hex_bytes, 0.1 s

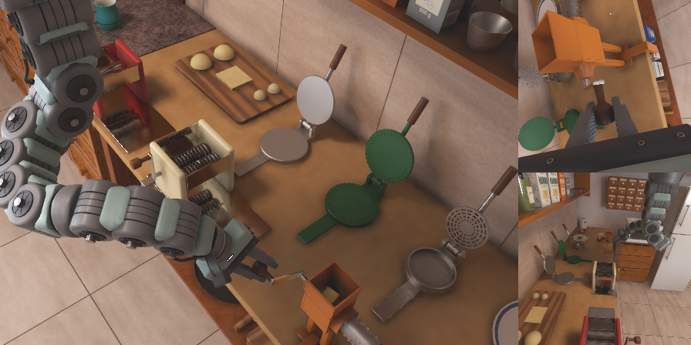R 57 858 519, 63 76 17, -61 61 -50, 26. Base. Camera 1065, 4 74 67, 100 -5 0

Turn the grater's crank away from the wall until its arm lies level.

7F385A82F86C80C812CF7800800800
